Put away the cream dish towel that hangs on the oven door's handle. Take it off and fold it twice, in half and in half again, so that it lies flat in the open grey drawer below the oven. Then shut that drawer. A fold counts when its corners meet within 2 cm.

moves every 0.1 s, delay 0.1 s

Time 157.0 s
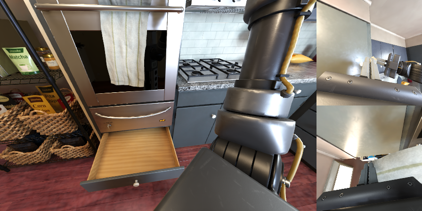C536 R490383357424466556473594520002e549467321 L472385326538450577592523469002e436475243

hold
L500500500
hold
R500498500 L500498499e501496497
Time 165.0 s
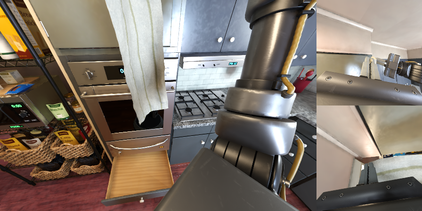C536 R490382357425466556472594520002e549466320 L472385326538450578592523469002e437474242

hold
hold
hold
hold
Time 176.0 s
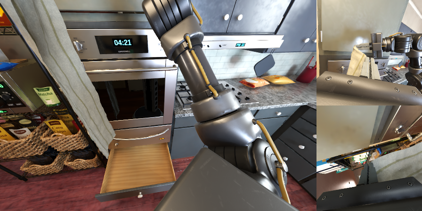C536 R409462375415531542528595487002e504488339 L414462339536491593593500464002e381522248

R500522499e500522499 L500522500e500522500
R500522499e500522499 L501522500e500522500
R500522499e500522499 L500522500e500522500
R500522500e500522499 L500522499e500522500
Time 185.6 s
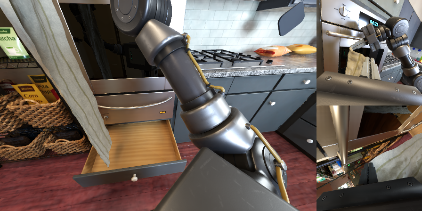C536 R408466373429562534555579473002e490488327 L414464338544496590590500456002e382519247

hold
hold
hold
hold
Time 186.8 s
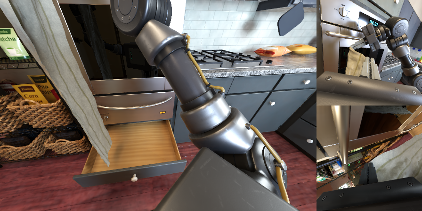C536 R408467373429562534555579473002e490488328 L414464338544497590590500456002e382519247

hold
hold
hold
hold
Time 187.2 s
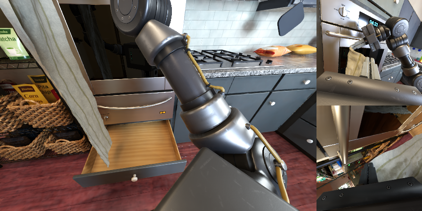C536 R408467373429562534555579473002e490488328 L414464338544497590590500456002e382519247

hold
R499500500502500503500
R499500500503500506500
R499501501505500510500
R499501502506500512500
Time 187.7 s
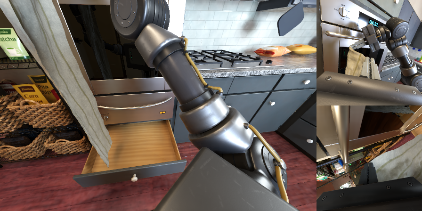C536 R408466373427558536552581475002e488491330 L414464338544497590590500456002e382519247

R498501501506500511500
R498500500504500509500e488521507 L500500500
R499500500
R501500500501500502500
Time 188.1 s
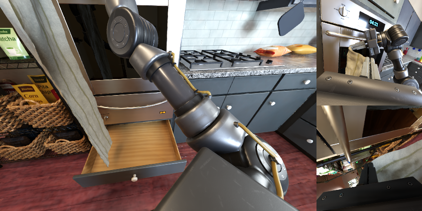C536 R407467374420545540540590481002e482502334 L414464338544497590590500456002e382519247

hold
hold
hold
R500499500e504497501
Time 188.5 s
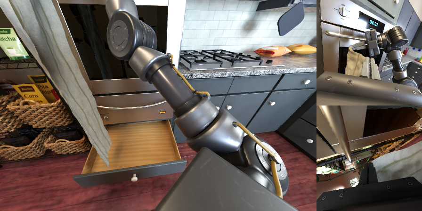C536 R407467374419543540538590481002e482502334 L414464338544497590590500456002e382519247

R500499500e511490503
R500499500500500501500e518484504
Re521481503
Re521481501
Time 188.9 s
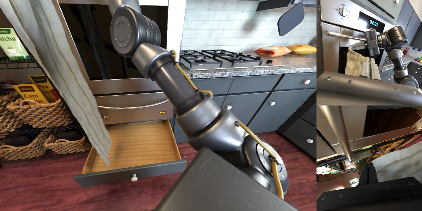C536 R407466374419542540538591481002e485499335 L415464338544497590590500456002e382519247

Re519481498
Re516482496
Re514483494
Re512484492
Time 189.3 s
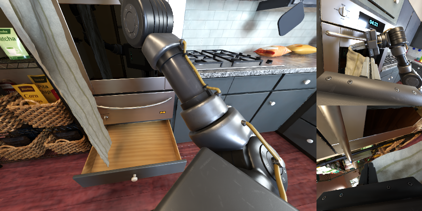C536 R407466374419542540538591481002e492492335 L414464338544497590590500456002e382519247

Re510485491
Re508486490
Re506487489
Re505488489
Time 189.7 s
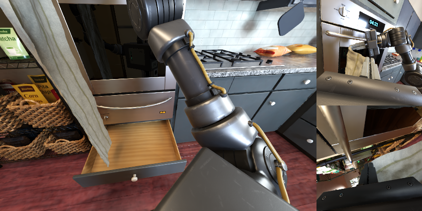C536 R407466374419542540538591481002e496487332 L414464338544497590590500456002e382519247

R501500500e503489489
Re502491489
hold
hold
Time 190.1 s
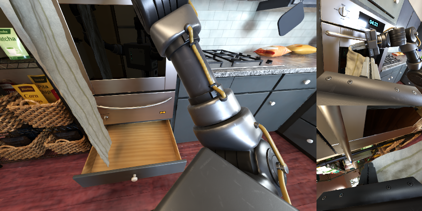C536 R407466374419542540538591481002e498482328 L414464338544497590590500456002e382519247

Re500496495
hold
hold
hold
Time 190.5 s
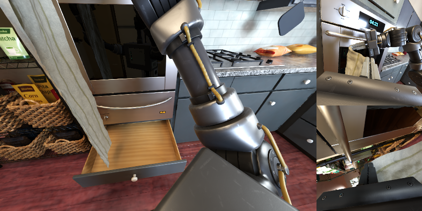C536 R407466374419542540538591481002e498481325 L414464338544497590590500456002e382519247

hold
hold
hold
hold
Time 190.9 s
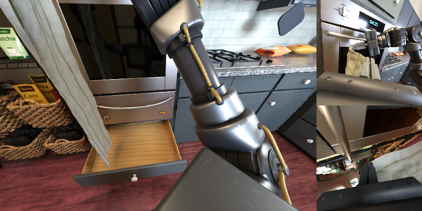C536 R407466374419542540538591481002e498481325 L414464338544497590590500456002e382519247

hold
hold
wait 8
R498501500 L498501500
R496502500501501501500 L495502499500499500500
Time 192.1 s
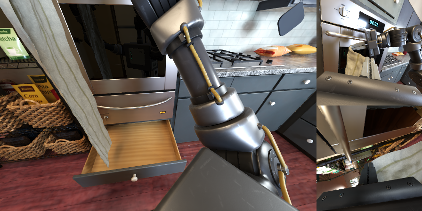C536 R407466374419542540538591481002e498481325 L414464338544497590590500456002e382519247

R491504499501501502500 L490504499
R488506500502501503500 L486506499500498500500
R484507499502501504500 L483508500500498500500
R482508499503501505500 L480509499500497499500
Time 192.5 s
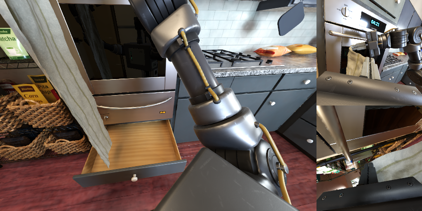C536 R404468374418540541536592482002e498485330 L411465338543497590590500457002e380520246

R480509498503502505500 L479509499500497499500
R480509498502502505500 L478509498500497500500
R482510498502502505500 L480509498500497500500
R485510499502501505500 L483511499499497500500
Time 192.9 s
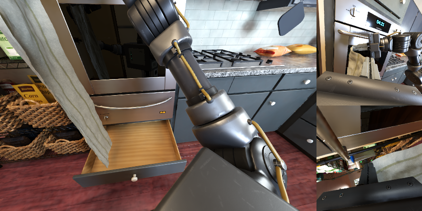C536 R397471373417534545530594484002e495492337 L403468337539496592592500461002e377524244

R492513501502500503500 L490513500
R499515502 L498515502499499501500
R507516501 L507517502499500501500
R514519502500499500500 L514519502498500501500
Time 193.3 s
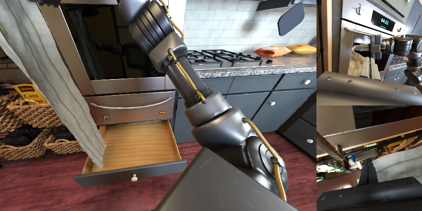C536 R393476373416529546526596486002e495498343 L399473337537497593593500463002e375528243

R519522503499498499500 L520522503498501500500
R524525504498498498500 L523526504498502500500
R527528504498499496500e525511521 L527529504499504501500
R530531504498500495500e532506520 L530531504499504501500
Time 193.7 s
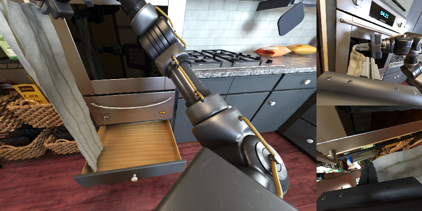C536 R400484374416530544527595486002e500506352 L405482339538500593593499462002e375535245

R533534505498501495500e539502519 L534534504499504501500
R536536505497501495500e543501518 L537536505499504500500
R537538506497502495500e546499515 L537538505499505500500
R536537505496501495500e546497511 L536537505499505500500
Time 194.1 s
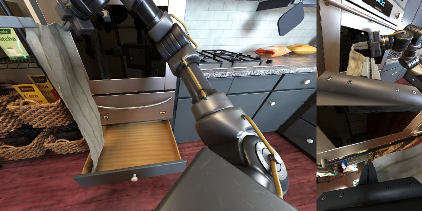C536 R412497376418536544532593483002e514508360 L418494340542501591591500458002e376546250

R536537505497501495500e545496507 L535536505499505500500
R536536505497501495500e545496504 L536536505499505500500
R537537505497502495500e543497502 L537537505499505501500
R536537505496501495500e538503504 L536537505499505501500
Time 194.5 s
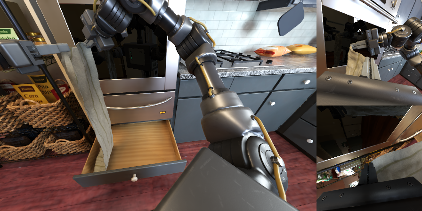C536 R424510378421542545537591479002e532507363 L430507342547502588588499453002e381558254

R536537505497501494500 L536537505500505500500
R536537506497501494500e532512505 L536537505500504500500
R536537506498501495500e534511503 L536537505499504500500
R536536505498501496500e534513502 L536536505499504501500
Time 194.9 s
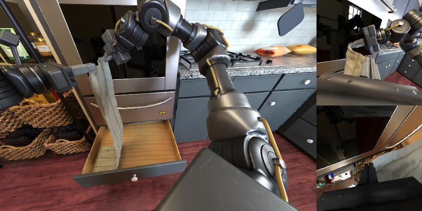C536 R439526380426550544543586475002e546510365 L445523345553503585585500447002e387571258

R537536504499501496500 L537536505499504501500
R536537505499501496500 L537537505499504501500
R536536506500501496500 L536536505500504500500
R536536505500501495500 L536537505500504500500
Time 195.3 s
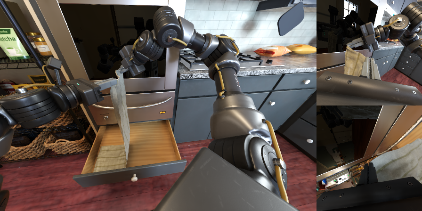C536 R452538382429554544547584473002e559517367 L457535347556505582583500444002e394582261

R537536505500500495500 L537537505500503500500
R536536505499500496500 L536536505499503501500
R537536506499500496500 L536536504499503501500
R537536505500501496500 L536536505499503501500
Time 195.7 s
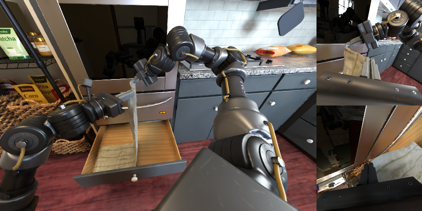C536 R466552384432558545551581473002e572526367 L471549349560505580580500440002e404593262

R536536505500501496500 L536536505499503500500
R536537505500501496500 L536536505499504500500
R536537505500500496500 L536537505500504500500
R536536505500500496500 L536536505500503501500
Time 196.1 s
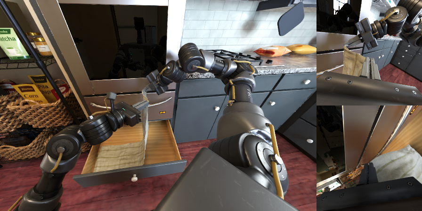C536 R479566386435561545555579472002e584537364 L485563351563506577577500437002e414603261

R536535505500500496500 L536536504500503501500
R537536505499501496500 L537536504499503501500
R537536505500501496500 L536536505499503500500e515508499
R536536505500501496500 L536535505499503500500e508500502
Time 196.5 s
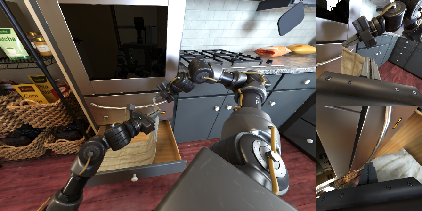C536 R495581389439565546559576472002e597546357 L501579353567508574574500433002e425610260

R532532505500500496500 L531532504499503500500e500494505
R528528504 L527528503500503501500e500492506
R521520503500500498500 L520521502500502501500e499492506
R514513502500501498500 L513514502e501494505
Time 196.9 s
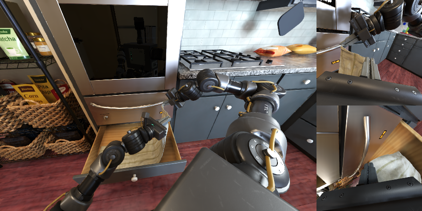C536 R506593391442567546562573471002e608552348 L512590355570508571572499430002e427609261

R506506500 L507506500e500497503
R502503500 L502503500e500499501
hold
hold
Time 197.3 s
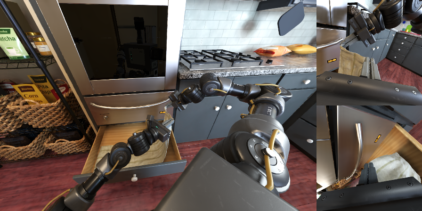C536 R511598391444569546563572471002e610553346 L517595356570509571571500429002e427608262

hold
hold
hold
hold
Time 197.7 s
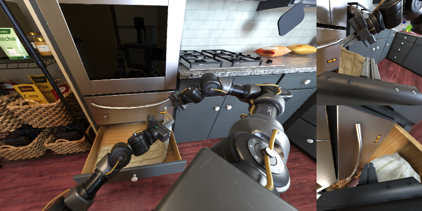C536 R512598391444569546563572471002e610554346 L517595356570509571571500429002e427608262

hold
hold
hold
hold
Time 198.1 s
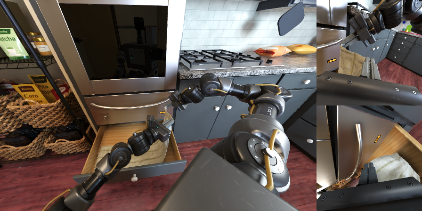C536 R511598391444569546563572471002e610554346 L517595356570509571571500429002e427608262

hold
R495499499 L495498499
R489497498501500501500 L489497498499500500500
R479496496 L479496497498499501500
R471496495501499501500 L470496496498498502500
R462497493501499501500 L461497495497497503500
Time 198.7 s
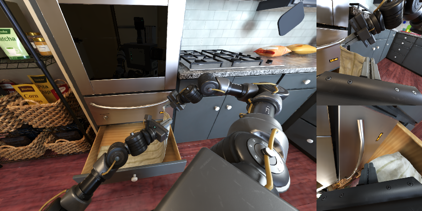C536 R508597391443568547562573471002e608553348 L513595355570510571571499430002e424607262

R456499493502499501500 L455500494495496504500
R452502492502499501500 L451503493494495505500
R451505492502499501500e451486532 L450505493494495506500
R450507492502499500500 L449508493493494506500
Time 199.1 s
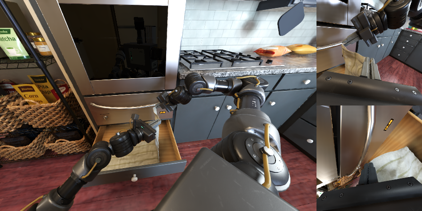C536 R494597389442566547562574473002e594549359 L500594353566516573574499433002e412605258

R450507492502499500500 L449509493493494507500
R450510492502499501500 L449512493492494507500
R451513492502499501500 L450514493492493507500e468484487
R452515493501498501500 L451516493492493507500
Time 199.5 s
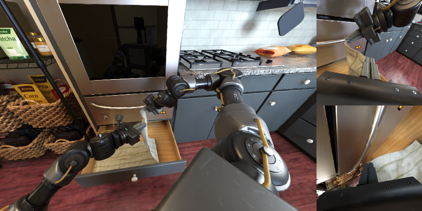C536 R475599385441565548562575476002e573544369 L480597350559528576579500439002e399601253

R452517493501498501500 L451518493492493508500
R453518493501498501500 L451519493492493509500
R453519492e449509506 L452519493491492509500
R454520492501498501500e453510504 L454521493491492509500
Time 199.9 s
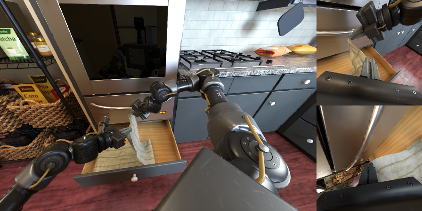C536 R454606382439563548561576478002e554547374 L459604347547543577585502447002e389596248

R455522493501498501500e456514501 L455523494491492509500
R458527494501498501500e461520500 L457528495491492509500
R461531495500498501500e466524499 L460531495491492508500
R464534495500497501500e470525496 L463536495491491508500
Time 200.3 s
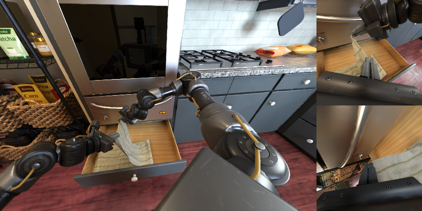C536 R439614380437562547561577480002e536552375 L444612345535555576589506455002e383592244

R467536496500496500500e473525495 L465538496491491508500
R468538496501496500500e473525494 L467539497490491508500
R469538497500497500500e473524493 L468539496490492507500
R472536497500497500500 L470537497491492507500
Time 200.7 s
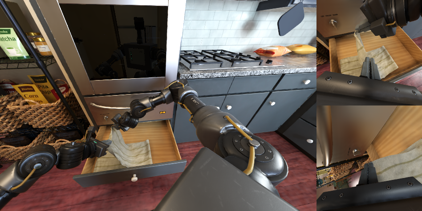C536 R423629378435562545562577483002e524562373 L428628343518568571593511465002e381592242

R474534498500497500500 L472535497491493506500
R477533499500497499500 L475532498491493505500
R479532499499497499500 L478532498491493505500
R480530500499497499500 L479531499491493505500
